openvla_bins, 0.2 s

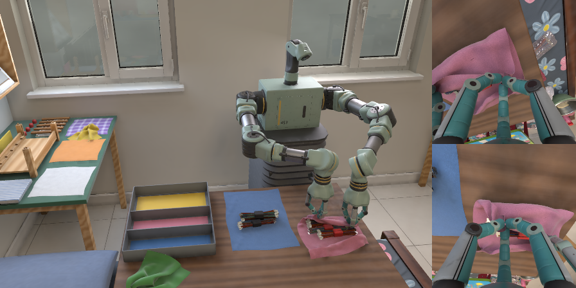R 396 270 1420, 2 89 45, 95 12 -28, 2, tips 0 -7 145, 8 6 146, -8 7 146. L 522 297 1391, 3 92 39, 99 -8 11, 4, tips 0 4 144, 10 -7 147, -11 -8 147. Base. Camera 973, -2 -88 -47

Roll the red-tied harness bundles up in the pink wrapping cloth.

126 133 119 126 114 121 0 128 128 128 128 128 128 128 128 128 128 129 127 128 128 128 0 128 128 128 128 128 128 128 128 128 128 128 128
